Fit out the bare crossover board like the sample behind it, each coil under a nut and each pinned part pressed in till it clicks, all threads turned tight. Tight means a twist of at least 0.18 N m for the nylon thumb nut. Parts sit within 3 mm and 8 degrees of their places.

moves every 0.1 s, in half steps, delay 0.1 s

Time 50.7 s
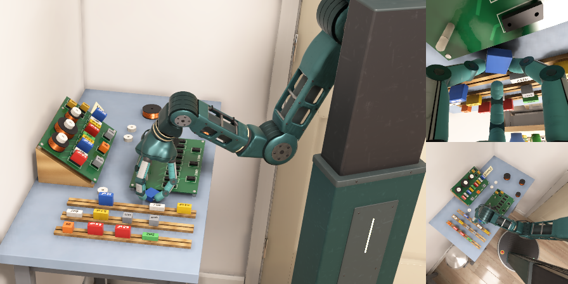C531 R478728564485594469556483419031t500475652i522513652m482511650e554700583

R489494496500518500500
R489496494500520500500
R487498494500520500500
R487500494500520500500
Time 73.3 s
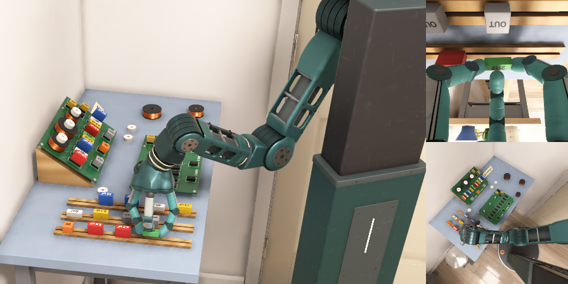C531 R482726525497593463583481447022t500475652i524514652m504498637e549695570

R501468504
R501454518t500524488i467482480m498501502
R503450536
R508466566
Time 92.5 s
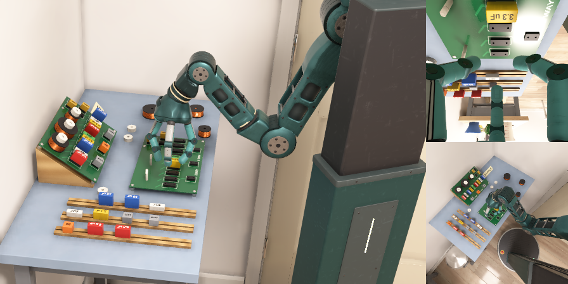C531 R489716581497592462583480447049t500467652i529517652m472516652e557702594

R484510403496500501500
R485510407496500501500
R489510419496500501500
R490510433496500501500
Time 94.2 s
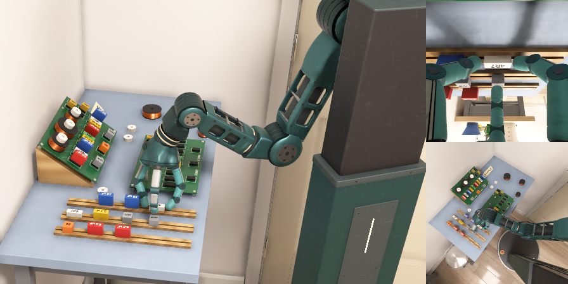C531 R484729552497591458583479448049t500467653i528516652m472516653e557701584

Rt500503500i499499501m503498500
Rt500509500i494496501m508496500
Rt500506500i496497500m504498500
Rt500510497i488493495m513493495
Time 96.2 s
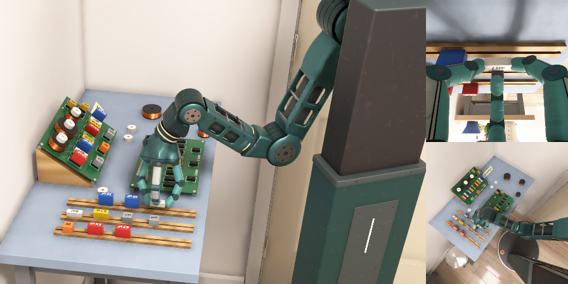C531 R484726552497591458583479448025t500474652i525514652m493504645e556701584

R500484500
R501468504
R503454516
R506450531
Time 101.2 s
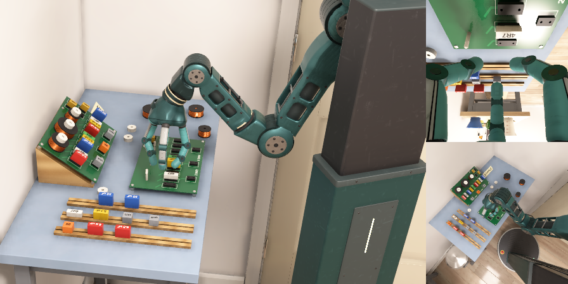C531 R485715576496591459583480448039t500471652i524514653m478513653e553700592

R420506421501500504500t500505498i491495497m508495497
R422506421501500506500t500502500i499499500m501500500
R422506421503500506500t500504499i495497498m505497498
R420506421503500506500t500500501i503502501m496502501
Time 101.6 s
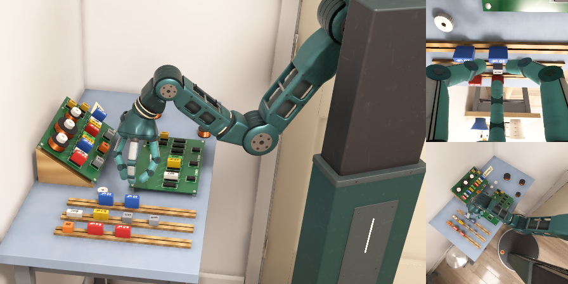C531 R467716559494592460583483448028t500475651i519511651m482510651e541694584

R420506421
R420506421501500506500
R423506425m498501501
R428506430501502506500
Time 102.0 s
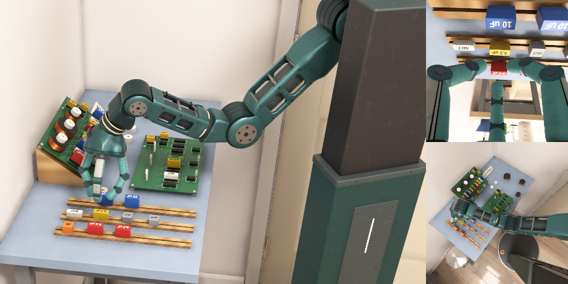C531 R450717542492592462584486448032t500475652i521512652m479512652e529683574

R440506440
R460512461501500504500
R478518482
R493514495
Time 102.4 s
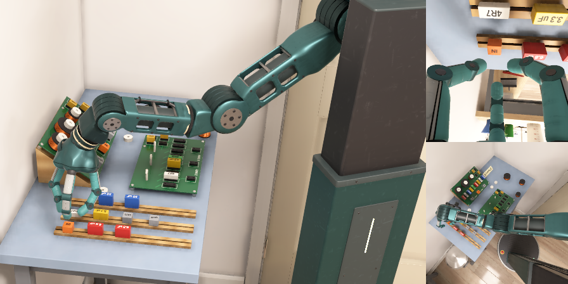C531 R437719530490592463584488448033t500475652i521512652m478513653e519669566

hold
R500500500
hold
hold
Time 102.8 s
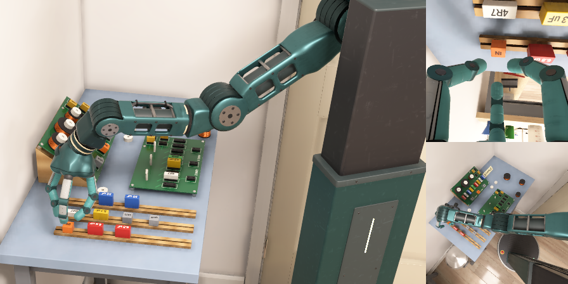C531 R436721529489592463584488447033t500475652i521512652m478513653e519668566

R500514500
R500530502
R500534502
R498528502
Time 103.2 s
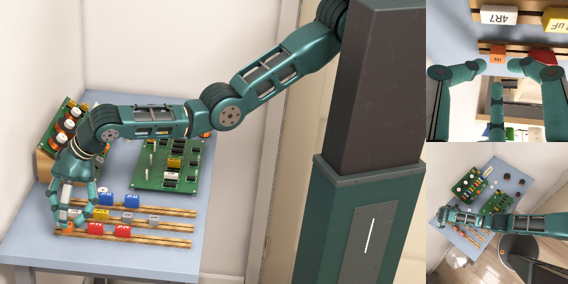C531 R436725529489592463584488447033t500475652i521512652m478513653e519668566

R498516500
R500506500
hold
Rt500503500i499499500m503498500
Rt500508500i494496500m507496500
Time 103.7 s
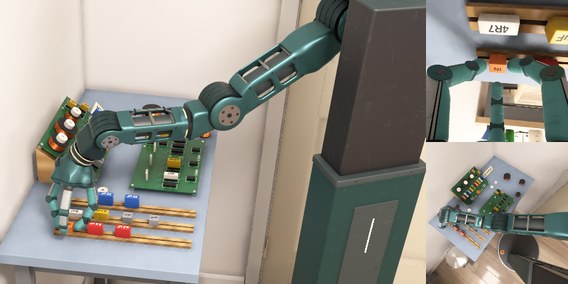C531 R436728529489592463584489447033t500475652i521512652m478513653e518668566

R500500502t500501500i499499500m502499499
Rt500504498i494496498m506496497
Rt500506497i491495496m508495496
R500500500
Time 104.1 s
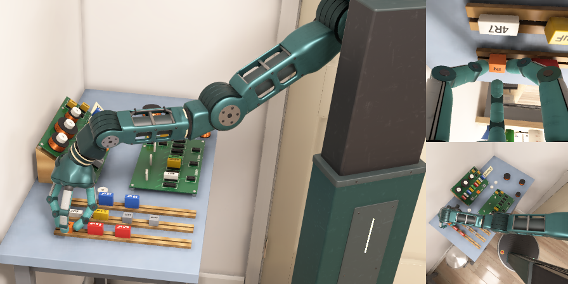C531 R436728529489592463584489447025t500479652i519511652m483510652e518668566

hold
hold
hold
R500498502
R500496502
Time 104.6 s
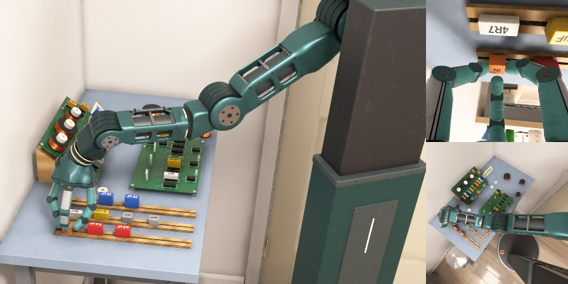C531 R436728529489592463584489447017t500480652i517510652m490506649e518668566

R500492500
R500488500
R500486500
R502490500
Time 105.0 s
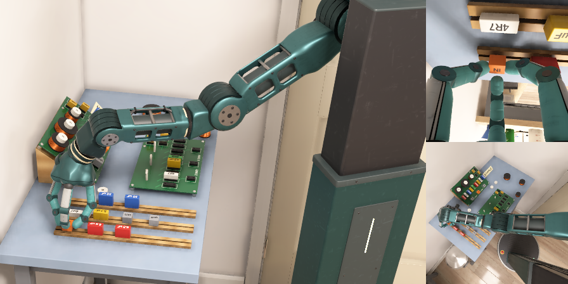C531 R436727529489592463584489447017t500480652i517510652m490506649e518668566

hold
R500498500
hold
hold
R500484500
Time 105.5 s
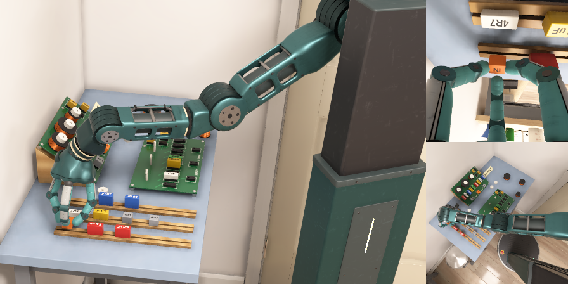C531 R436725529489592463584489447017t500480652i517510652m490506649e518668566

R502466502
R512452512
R526450528
R546468550
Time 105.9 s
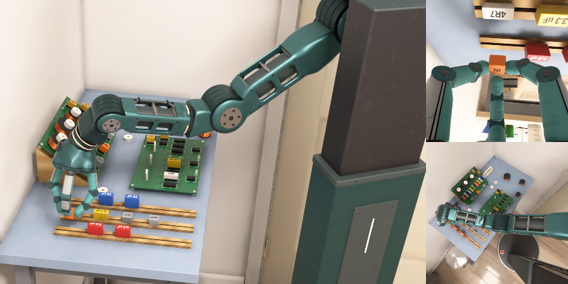C531 R438718531489592463584489447017t500480652i517510652m490506649e519670567

R564490570
R573500576
R573500578
R571502578
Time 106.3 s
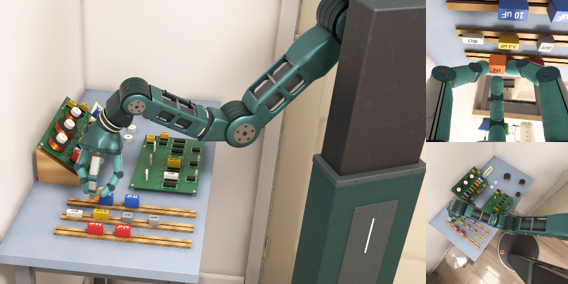C531 R451715545489592463584489447017t500480652i517510652m490506649e529683574

R571502578
R571502576
R571502578
R571502578
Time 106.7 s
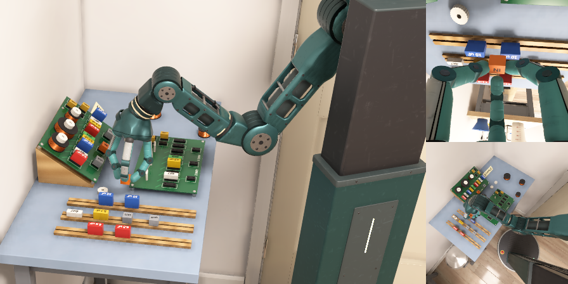C531 R467715562489592463584489447017t500480652i517510652m490506649e542694583

R571502578
R571500576
R571500576
R571502576
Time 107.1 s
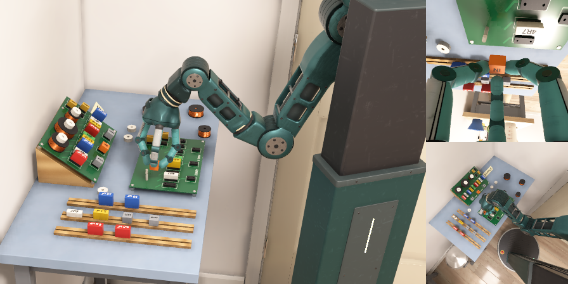C531 R483715578489592463584489447017t500480652i517510652m490506649e554701591

R571502576502500498500
R569500577
R566502573
R553518557
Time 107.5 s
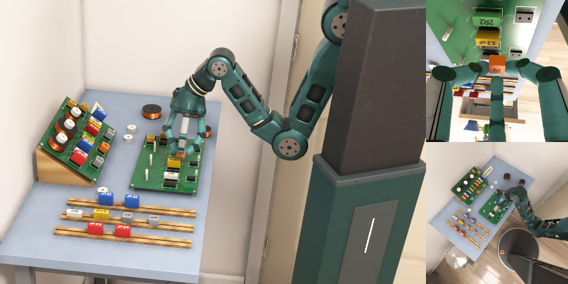C531 R498715595489592463584489447017t500480652i517510652m490506649e566704596

R538534538
R518536519
R505530505
R500518500
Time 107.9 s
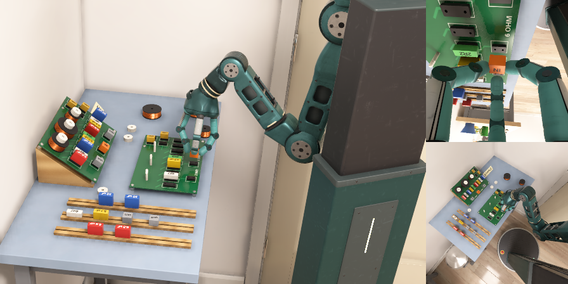C531 R505721602489592463584488447017t500480652i517510652m490506649e575706596

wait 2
R500500500
hold
R500504500
R500506500
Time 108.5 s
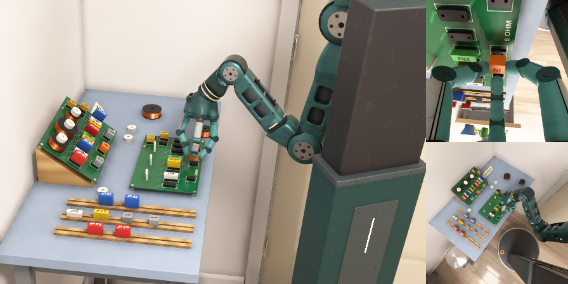C531 R505723602490592463584488447017t500480652i517510652m490506649e576706595

R500508500
R500508500
R502506500
R500504500
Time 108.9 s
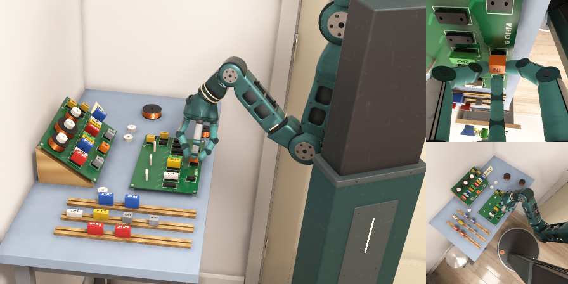C531 R505724602490592463584488447017t500480652i517510652m490506649e577706595

R500504500
R500502500
hold
hold
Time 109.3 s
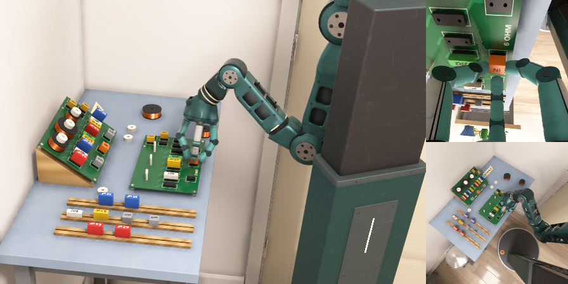C531 R505725602490592463584488447017t500480652i517510652m490506649e578706595

Rt500514494i483489491m510494494
R500500500t500525486i470482478m522487482
R500504500t500532480i463478468m528484474
R500506500t500532479i463478467m523487479
R500508500t500527484i468481475m517490486
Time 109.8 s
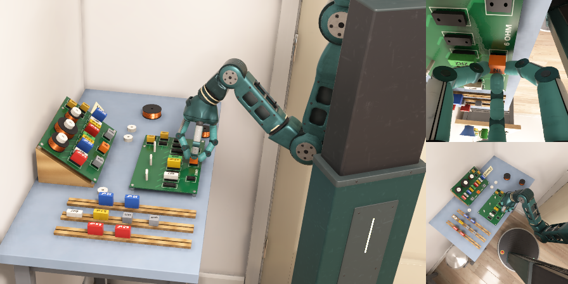C531 R505725602489592463584489447011t500482651i516509651m496502645e578706595

R500512502t500525485i470481477m516491487
R502520502t500528482i466479472m519489483
R502528500t500531480i464478468m522487480
R502530502m523487478
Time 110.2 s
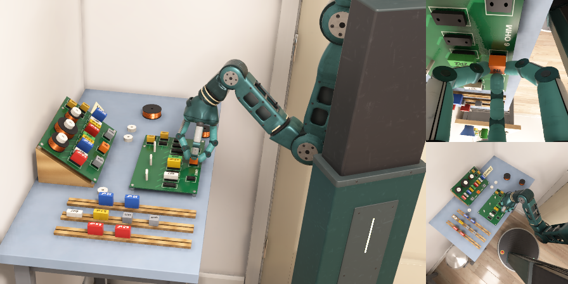C531 R505725601489592463584489447011t500482651i516509651m496502645e579706595

R500528502t500531480
R500518502m523487479
R500508502
R500502502
